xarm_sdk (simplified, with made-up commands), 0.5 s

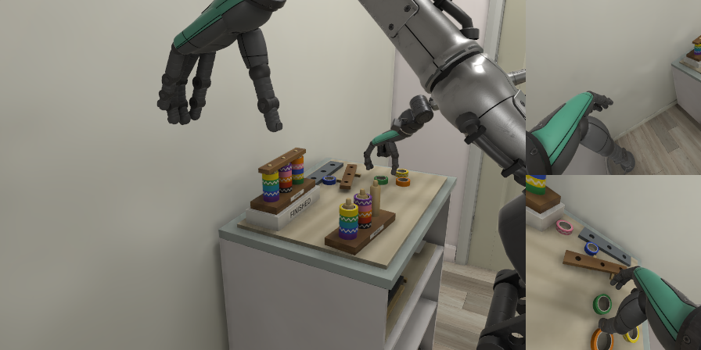R 507 -418 60, 0 -1 -100, 98 -20 0, 66, tips 15 6 124, 24 87 125, 7 87 125, -10 40 66, -21 39 59. L 405 436 422, 0 0 -100, -100 0 0, 96, tips 15 12 123, 21 -106 124, 4 -106 125, -13 -107 122, -28 -104 102. Base. Camera 105 811 532, 53 -77 -36, -83 -55 -5
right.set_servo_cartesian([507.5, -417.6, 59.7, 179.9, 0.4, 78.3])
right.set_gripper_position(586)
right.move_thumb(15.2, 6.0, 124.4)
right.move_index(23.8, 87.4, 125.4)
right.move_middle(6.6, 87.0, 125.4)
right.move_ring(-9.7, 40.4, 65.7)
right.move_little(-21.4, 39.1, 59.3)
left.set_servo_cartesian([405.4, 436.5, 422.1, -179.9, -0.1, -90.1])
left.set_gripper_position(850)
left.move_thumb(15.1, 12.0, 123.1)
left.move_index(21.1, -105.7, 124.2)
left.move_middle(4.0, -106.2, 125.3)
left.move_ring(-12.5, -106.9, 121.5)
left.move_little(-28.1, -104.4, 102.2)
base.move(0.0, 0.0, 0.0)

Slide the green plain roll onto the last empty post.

right.set_servo_cartesian([508.2, -416.2, 28.9, 179.6, 0.0, 77.9])
right.set_gripper_position(428)
right.move_thumb(15.3, 14.8, 124.4)
right.move_index(23.8, 77.3, 125.4)
right.move_middle(6.6, 76.9, 125.4)
right.move_ring(-9.8, 40.5, 64.9)
right.move_little(-21.0, 38.5, 58.5)
left.set_servo_cartesian([405.5, 436.6, 421.8, -179.9, -0.1, -90.1])
